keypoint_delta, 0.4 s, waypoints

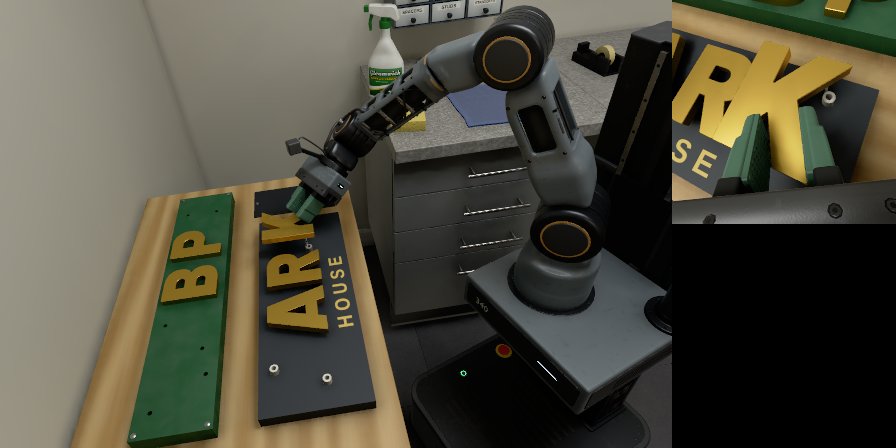R -124 580 718, -65 59 -49, -60 0 80, 26. Base. Camera 1523, -6 65 75, 100 9 0

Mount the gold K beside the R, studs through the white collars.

R502502505484499520515499479 B500500500
